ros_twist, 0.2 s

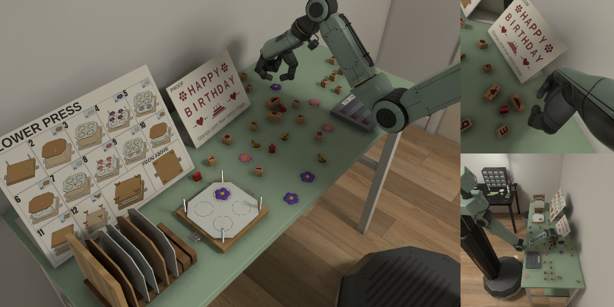R 681 90 74, -4 -5 -100, 81 58 -6, 9, tips 22 35 129, 24 75 131, 8 52 88, -14 49 79. Base. Camera -67 930 823, 55 -47 -69, -66 -75 -1

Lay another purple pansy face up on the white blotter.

twist: {linear: {x: 0.000, y: 0.000, z: 0.000}, angular: {x: -0.01, y: -0.01, z: -0.01}}
gripper: {position: 0.004}
thumb: {thumb_x: 0.000, thumb_y: 0.007, thumb_z: -0.001}
index: {index_x: 0.006, index_y: -0.015, index_z: -0.001}
middle: {middle_x: 0.000, middle_y: 0.000, middle_z: 0.000}
ring: {ring_x: 0.000, ring_y: 0.000, ring_z: 0.000}
cmd_vel: {linear: {x: 0.000, y: 0.000}, angular: {z: 0.00}}
